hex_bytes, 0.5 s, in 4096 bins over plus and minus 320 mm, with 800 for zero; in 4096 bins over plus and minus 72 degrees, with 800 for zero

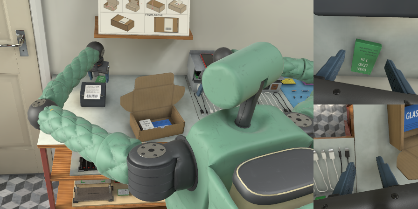R 293 911 1288, -24 97 6, -91 -21 -36, 40. L -222 1023 1518, 4 96 28, -99 0 13, 76. Base. Camera 1062, 5 61 79, 100 -8 0

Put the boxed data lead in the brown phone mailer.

7FF801800800800800A207FA7FB8068008008004F58008007FF
